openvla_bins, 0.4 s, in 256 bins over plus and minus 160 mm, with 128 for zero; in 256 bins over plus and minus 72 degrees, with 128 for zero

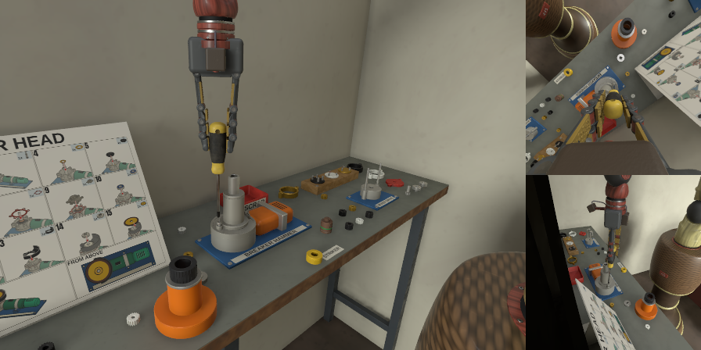R -86 -68 622, -3 93 36, -99 0 -10, 31. Camera 411, 3 -93 -36

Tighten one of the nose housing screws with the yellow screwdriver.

128 140 134 127 151 137 42
